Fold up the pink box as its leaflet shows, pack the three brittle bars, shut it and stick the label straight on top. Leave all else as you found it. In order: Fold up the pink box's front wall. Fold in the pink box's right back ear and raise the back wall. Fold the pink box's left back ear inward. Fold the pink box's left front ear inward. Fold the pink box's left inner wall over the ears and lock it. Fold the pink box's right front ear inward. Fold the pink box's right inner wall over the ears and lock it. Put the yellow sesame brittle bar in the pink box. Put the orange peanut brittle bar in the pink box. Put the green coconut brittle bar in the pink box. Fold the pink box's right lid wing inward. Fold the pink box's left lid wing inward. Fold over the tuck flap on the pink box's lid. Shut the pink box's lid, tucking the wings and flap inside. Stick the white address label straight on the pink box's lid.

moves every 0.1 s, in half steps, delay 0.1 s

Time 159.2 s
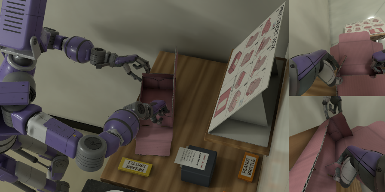C548 R507861548543590499538483591000t515537605i519550608m507546561r490543556e447800462 L486849601564560452425562477032t515475624i522428625m506429625r490459561e373839658

L506504497506512503500t500508500i501495500m500494500r500501503
R499532499 L508504500507510504500t500511500i501492500m500490500r500500503
L508506497509504505500t500511500i501492500m500491500r500500503
L510506495509500505500i501494500
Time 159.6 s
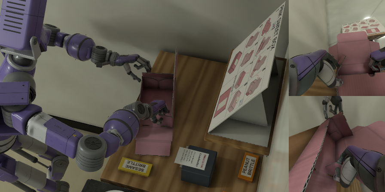C548 R507861548543590499538483591000t515537605i519550608m507546561r490543556e447800462 L486849601561562451423562483045t514483624i523422625m506423625r490460564e375836661

L511506494509498503500i501496500
L511506494509498503500
L511504494509498505500i501500500
L507504495507498504500i502501500
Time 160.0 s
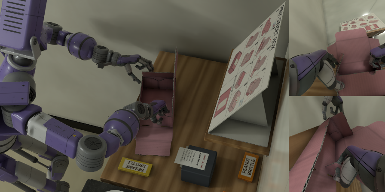C548 R507861548543590499538483591000t515537605i519550608m507546561r490543556e447800462 L487850601560566455422561486058t514489624i523414625m506418625r490460566e378834661

L506506497i502502500
Li501503500
Li501503501
Li501504501
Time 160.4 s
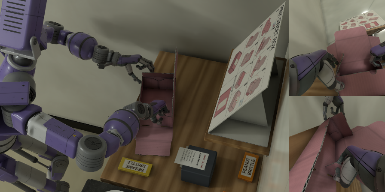C548 R507861548543590499538483591000t515537605i519550608m507546561r490543556e447800462 L488850600560568458422561486059t514490624i524414625m506417625r490460566e379834661

L505504494509502505500
L510504490520502511500i500504500
L512506487527506515500i500504500
L511508485528510517500i500504500
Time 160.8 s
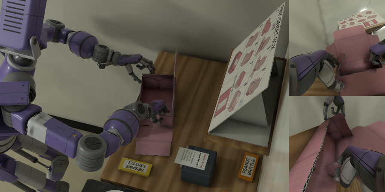C548 R507861548543590499538483591000t515537605i519550608m507546561r490543556e447800462 L488850600558572462420560490058t514490624i524416626m506417625r490460566e382831662

L509510487523514519500
L508510488519518518500t501499500
L507510490513516515500
L504508493507510510500
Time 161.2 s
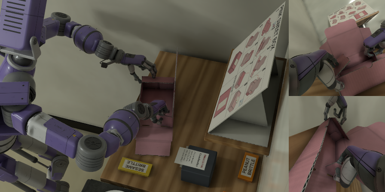C548 R507861548543590499538483591000t515537605i519550608m507546561r490543556e447800462 L489850598547583471414551507057t515490624i523418626m506417625r490460566e390823665

hold
hold
L508512491509512514500i502502500
L512514490516522523500
